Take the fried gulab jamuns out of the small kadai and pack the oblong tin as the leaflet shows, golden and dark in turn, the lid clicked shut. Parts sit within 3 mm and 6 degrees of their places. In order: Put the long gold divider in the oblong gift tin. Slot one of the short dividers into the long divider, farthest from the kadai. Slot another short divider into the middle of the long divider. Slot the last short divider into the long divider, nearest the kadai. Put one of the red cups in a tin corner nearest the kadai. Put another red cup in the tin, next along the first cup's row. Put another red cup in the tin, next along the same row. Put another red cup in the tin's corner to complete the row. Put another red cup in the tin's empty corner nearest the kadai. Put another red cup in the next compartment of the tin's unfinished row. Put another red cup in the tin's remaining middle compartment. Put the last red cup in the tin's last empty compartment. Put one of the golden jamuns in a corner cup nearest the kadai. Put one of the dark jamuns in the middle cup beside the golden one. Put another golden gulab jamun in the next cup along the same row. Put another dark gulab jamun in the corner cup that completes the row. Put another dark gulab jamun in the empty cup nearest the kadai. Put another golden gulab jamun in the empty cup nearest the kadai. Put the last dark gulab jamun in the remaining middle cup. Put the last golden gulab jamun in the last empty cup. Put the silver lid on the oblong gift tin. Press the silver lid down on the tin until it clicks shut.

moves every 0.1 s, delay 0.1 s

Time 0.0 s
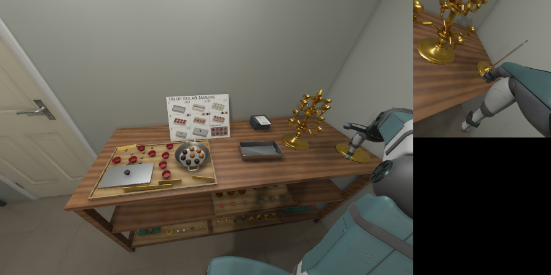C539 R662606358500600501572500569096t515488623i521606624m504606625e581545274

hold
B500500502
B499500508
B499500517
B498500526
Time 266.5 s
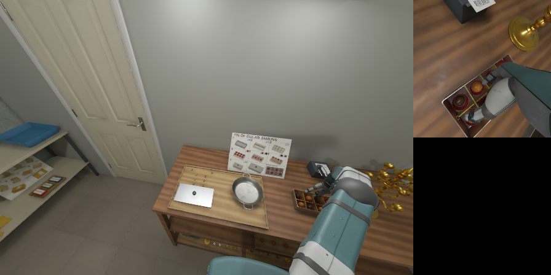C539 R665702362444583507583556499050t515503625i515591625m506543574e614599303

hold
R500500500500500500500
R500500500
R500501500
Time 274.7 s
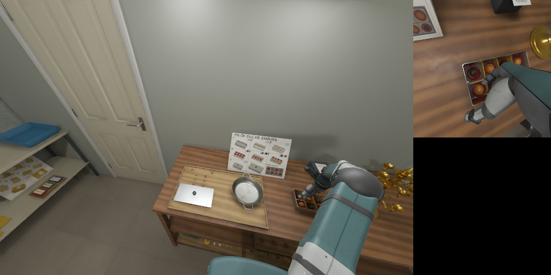C539 R647699355443580485577559522050t515503625i515591625m506543574e607586303

R491509509504518497500
R493508506503514498500
R496504504502508499500
hold
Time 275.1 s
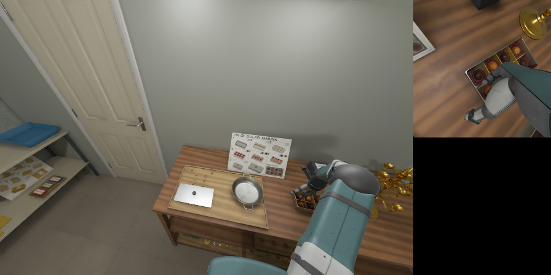C539 R644703360444583506583556502050t515503625i515591625m506543574e605584304

R500500500
hold
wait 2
R501504500
R501507501
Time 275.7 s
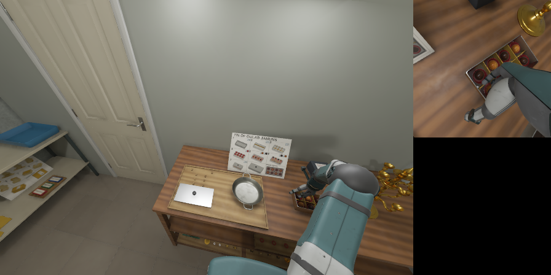C539 R643703360445583508583555500050t515503625i515591625m506543574e605584304

R501508501
R500506500
R500504500
hold
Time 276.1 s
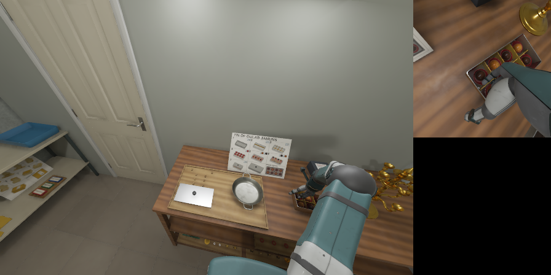C539 R643706361445583508583556501050t515503625i515591625m506543574e605586305

R500501501
R500501501
hold
hold
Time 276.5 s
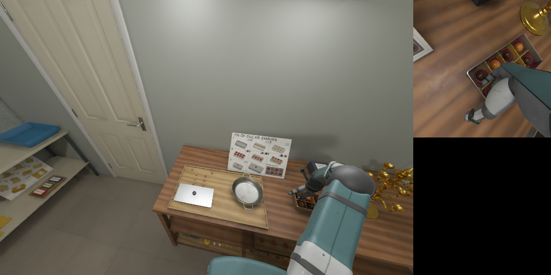C539 R644707361445583508583556500050t515503625i515591625m506543574e605587305

hold
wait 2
R500498500
R500495500
R500487499
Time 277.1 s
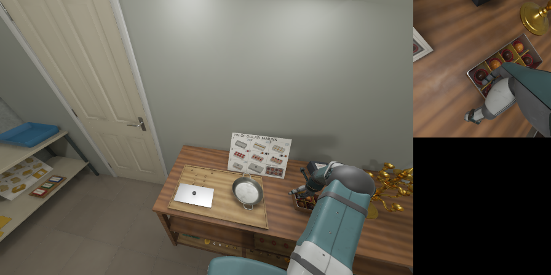C539 R644707361445583508583556501050t515503625i515591625m506543574e605587305

R501480496
R505480485500503500500
R508486474500505500500
R508501474500505500500
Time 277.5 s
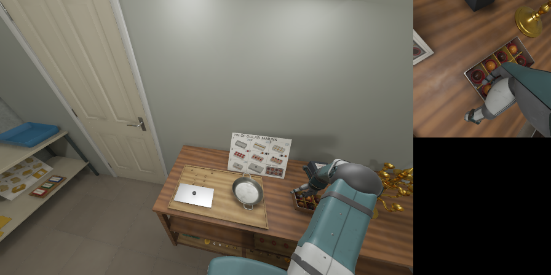C539 R645700358445583509583555499050t515503625i515591625m506543574e605581302

R506513481
R503513491
R501505497500501500500
R500500499500501500500
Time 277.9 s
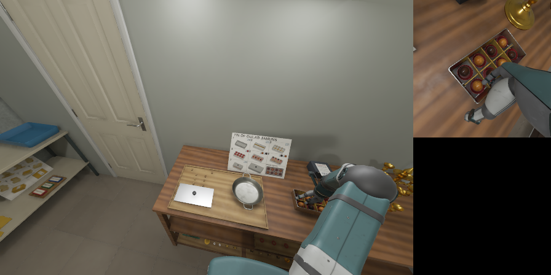C539 R647703350445583511583555495050t515503625i515591625m506543574e607580299

hold
R500501500
R501504501
R501506501
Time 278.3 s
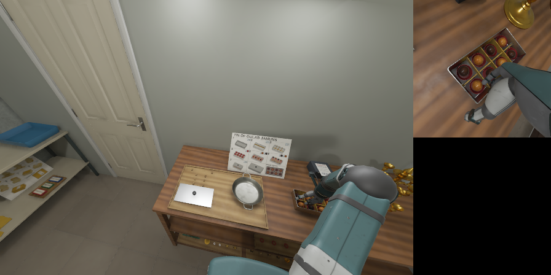C539 R647703350445583512583555495050t515503625i515591625m506543574e607580299

R500507500
R500507500
R499505500
R498502500
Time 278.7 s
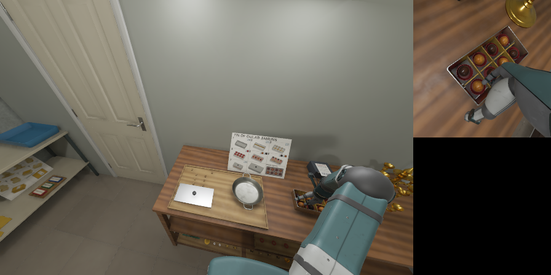C539 R647706350445583512583555495050t515503625i515591625m506543574e608582300

R498500500500499500500
R498500500
hold
hold
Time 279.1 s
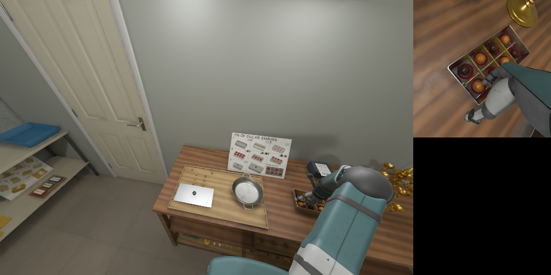C539 R646706350445583511583555495050t515503625i515591625m506543574e608582300

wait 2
R500499500
R501496500
R501488500
R503481499500502500500
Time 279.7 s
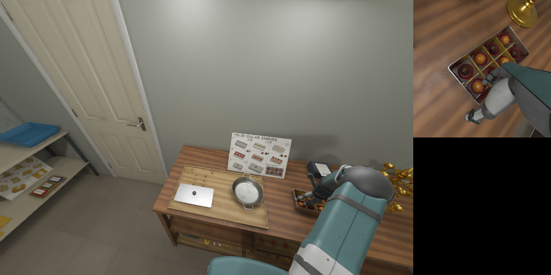C539 R647705350445583511583555495050t515503625i515591625m506543574e607582300

R515478494502508499500
R527480489504515497500
R533485486505518497500
R531490487505517497500
